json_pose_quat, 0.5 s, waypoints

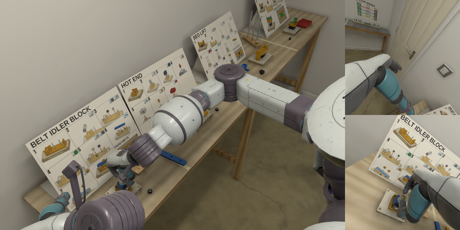R 756 -34 83, -1 0 -100, 96 -28 0, 10, tips 24 37 133, 26 80 135, 9 54 93. L 697 343 425, 66 -44 -61, -42 -89 19, 119, tips 21 14 152, 30 -130 154, 6 -130 154. Base. Camera 294 543 1017, 31 -69 -65, -91 -41 0
{"right": {"position": [0.756, -0.034, 0.083], "rotation": [0.000, -0.801, -0.598, 0.003], "gripper": 0.010, "thumb": [0.024, 0.037, 0.133], "index": [0.026, 0.080, 0.135], "middle": [0.009, 0.054, 0.093]}, "left": {"position": [0.697, 0.343, 0.425], "rotation": [0.178, 0.885, -0.154, 0.402], "gripper": 0.119, "thumb": [0.021, 0.014, 0.152], "index": [0.030, -0.130, 0.154], "middle": [0.006, -0.130, 0.154]}, "base": [0.000, 0.000, 0.000]}

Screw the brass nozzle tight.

{"right": {"position": [0.758, -0.036, 0.091], "rotation": [-0.001, -0.801, -0.598, -0.001], "gripper": 0.008, "thumb": [0.024, 0.038, 0.133], "index": [0.026, 0.078, 0.135], "middle": [0.009, 0.054, 0.092]}, "left": {"position": [0.697, 0.343, 0.424]}}
